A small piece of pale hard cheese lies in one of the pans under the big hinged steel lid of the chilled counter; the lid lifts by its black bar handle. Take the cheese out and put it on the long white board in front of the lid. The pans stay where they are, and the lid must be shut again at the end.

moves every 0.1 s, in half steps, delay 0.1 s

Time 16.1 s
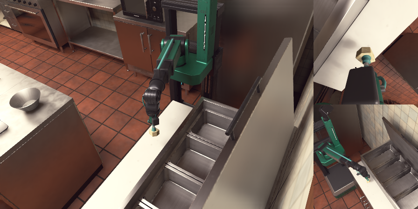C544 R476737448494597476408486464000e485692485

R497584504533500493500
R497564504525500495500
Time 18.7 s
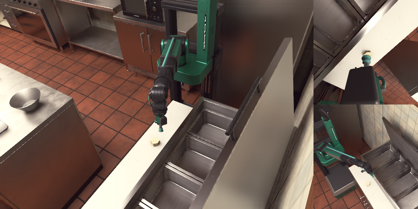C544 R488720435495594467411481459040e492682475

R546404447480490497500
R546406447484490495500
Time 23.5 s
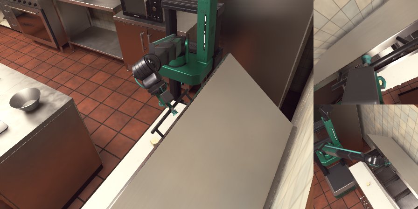C544 R503655398551568447419515443040e485631445

R440596541504510486500
R445598538504510486500
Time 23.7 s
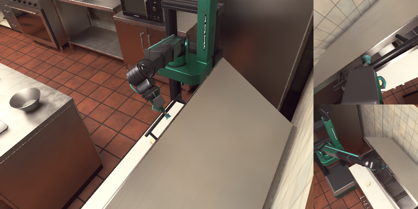C544 R497664402552566446418520446040e478640450

R450602533503512485500
R455604530503512485500
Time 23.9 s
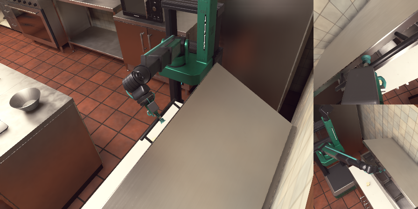C544 R491675406553564444417524449040e473650454

R458604528506512485500
R462610526506512485500
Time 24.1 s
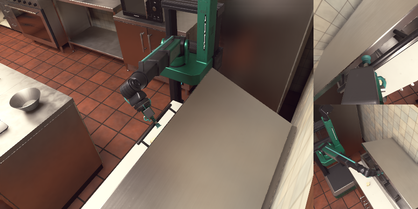C544 R487685409554562443417530453040e469660458

R467612523505512484500
R472614520505510484500
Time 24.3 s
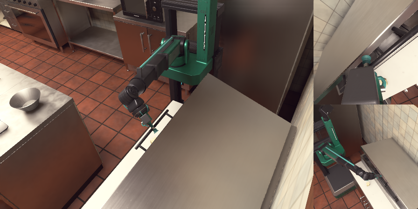C544 R483696412555560442417535457040e465671462

R475614516506510483500
R480610514507512484500
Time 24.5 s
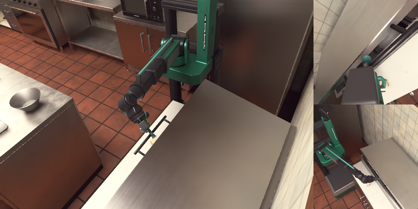C544 R480708414557557441418541461040e462682465

R485606511506512485500
R491586505505508488500
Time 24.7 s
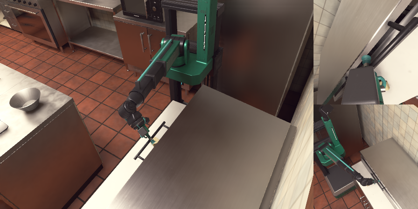C544 R478719415557556440419547465040e460693467

R493568504504506491500
R497542502503504494500
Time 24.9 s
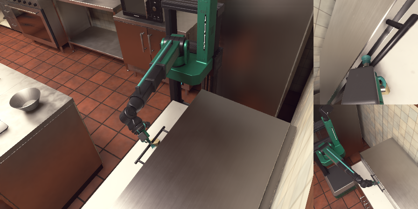C544 R478728416558554439420551468040e459702468

R498530501
R500520500501502497500
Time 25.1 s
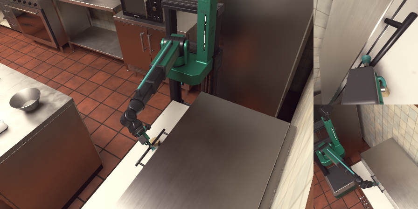C544 R477732416559553439421553470040e458707468

R498520501
R498514501
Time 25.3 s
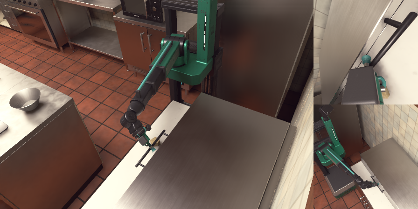C544 R477734416559553439421553470040e458709468

R500506500
hold
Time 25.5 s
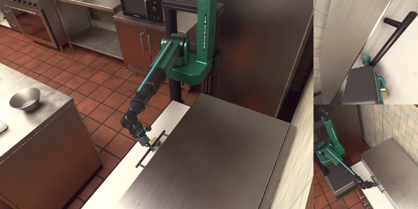C544 R477735416558553439421553470040e458710469

hold
R503484498501498506500
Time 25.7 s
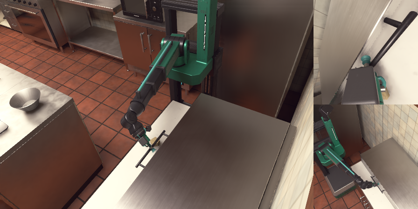C544 R477735416558553439421553471040e458710468

R506464499501496513500
R500442504501494522500
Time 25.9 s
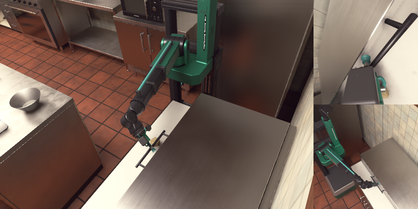C544 R478733415557555440419551470040e458709468

R487434514503496530500
R472432520504500535500
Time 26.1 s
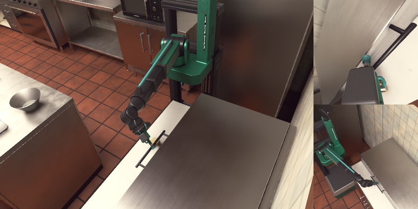C544 R477727416554560441416544469040e460702468

R465434527505502536500
R458438531505504538500
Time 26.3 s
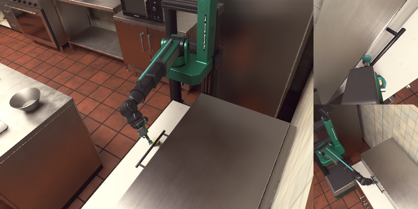C544 R474720419545567442411533470040e461693469

R458440531504504539500
R460442527505504536500
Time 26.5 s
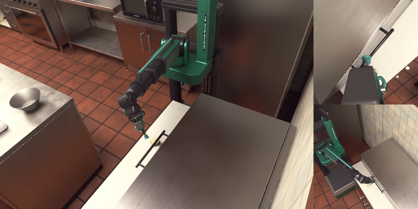C544 R470714422535574442407521471040e461685472

R465448524504502532500
R471460518503502526500
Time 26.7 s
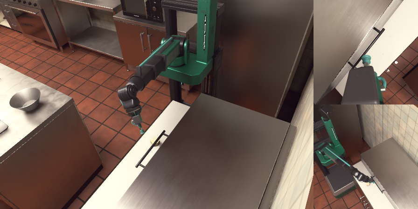C544 R466708425524579443404510473040e462678474

R481472515501502518500
R491486508500502509500
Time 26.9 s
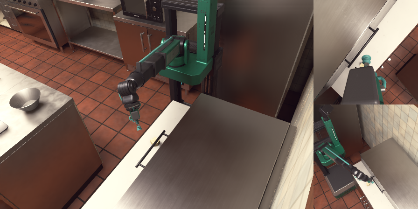C544 R463704426517581444404502473040e463673476

R497496502
hold
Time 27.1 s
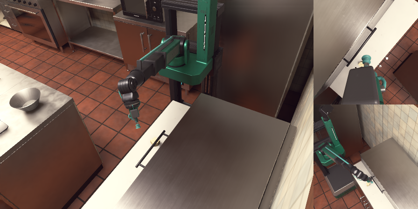C544 R462703427515581444404500474040e463671477

hold
hold
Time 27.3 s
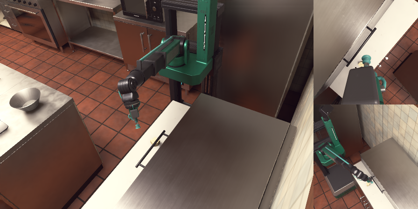C544 R462703427515581444404500474040e463671477

hold
hold
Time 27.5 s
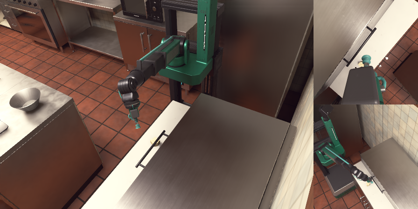C544 R462703427515581444404500474040e463671477

hold
hold
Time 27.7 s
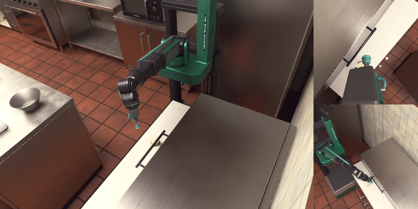C544 R462703427515581444404500474040e463671477

hold
hold
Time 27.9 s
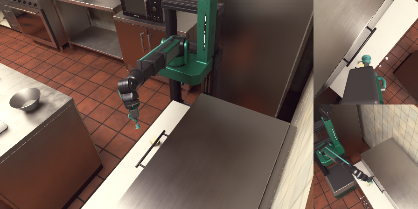C544 R462703427515581444404500474040e463671477

hold
hold
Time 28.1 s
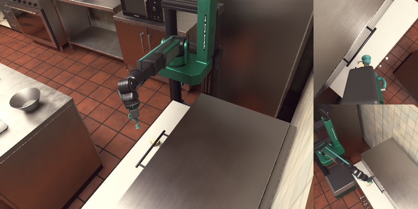C544 R462703427515581444404500474040e463671477

hold
hold
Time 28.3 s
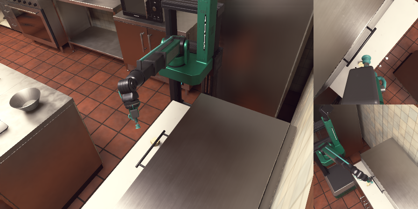C544 R462703427515581444404500474040e463671477

hold
hold
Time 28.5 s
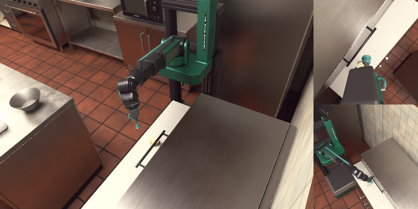C544 R462703427515581444404500474040e463671477

done
